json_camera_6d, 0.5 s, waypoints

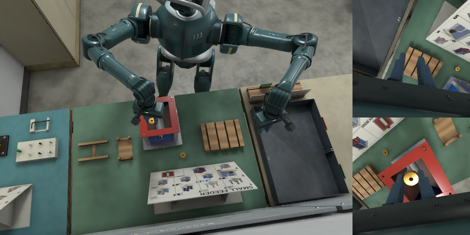R -100 13 991, 4 50 87, -97 -17 15, 27. L 356 52 979, 5 57 82, -93 32 -16, 24. Base. Camera 1209, 0 -36 -93
{"right": {"position": [-0.100, 0.013, 0.991], "rotation": [-0.223, 0.850, -0.477, -0.974, -0.173, 0.146], "gripper": 0.027}, "left": {"position": [0.356, 0.052, 0.979], "rotation": [0.352, 0.761, -0.545, -0.935, 0.316, -0.162], "gripper": 0.024}, "base": [0.000, 0.000, 0.000]}

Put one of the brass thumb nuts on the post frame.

{"right": {"position": [-0.142, 0.057, 1.008], "rotation": [-0.367, 0.870, -0.328, -0.930, -0.341, 0.136], "gripper": 0.000}, "left": {"position": [0.356, 0.052, 0.979], "rotation": [0.352, 0.761, -0.544, -0.935, 0.316, -0.162], "gripper": 0.024}, "base": [0.000, 0.000, 0.000]}
